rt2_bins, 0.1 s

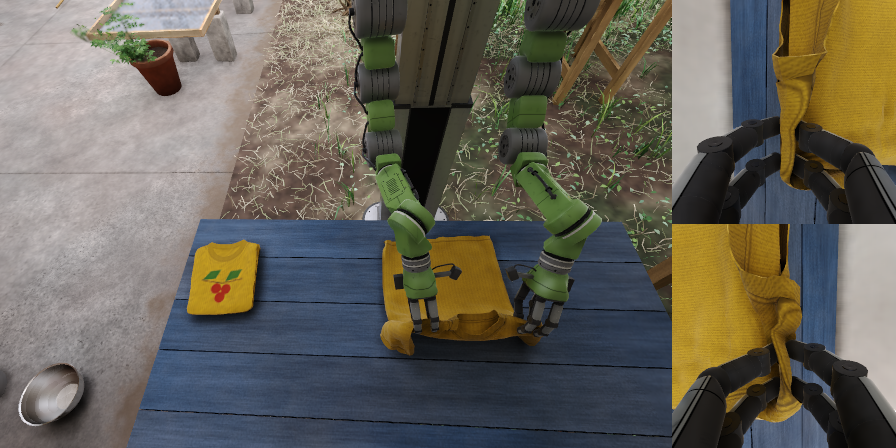R 673 -84 970, 60 18 -78, 79 1 61, 0, tips 17 -7 148, 18 8 149, -18 8 149, -18 -7 149. L 672 144 971, 61 -17 -78, -79 -1 -61, 0, tips 19 7 147, 18 -8 147, -18 -7 148, -18 8 148. Base. Camera 912 -229 1750, -55 -8 -83, -5 100 -6

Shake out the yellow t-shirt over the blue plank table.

0 129 128 128 128 128 128 255 128 128 128 128 128 128 128 128 128 128 128 128 129 128 128 128 128 128 255 128 128 128 128 128 128 128 128 128 128 128 128 128 128 128
